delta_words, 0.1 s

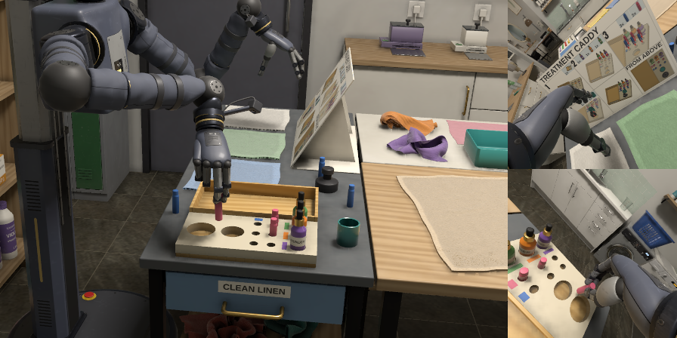R -51 571 1249, 1 100 -7, 17 -7 -98, 5, tips 15 36 124, 23 54 125, 6 58 125, -10 43 56, -22 42 51. L 98 489 1979, 0 100 0, -99 0 11, 96, tips 15 12 123, 21 -106 124, 4 -106 125, -13 -107 122, -28 -104 102. Base. Camera 689, 1 38 93, 100 -4 0

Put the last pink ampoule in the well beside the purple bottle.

R right 36 near 23 ccw 2 close 5t500509497i499497499m500494498r500500500l501499501 L right 0 B500500500
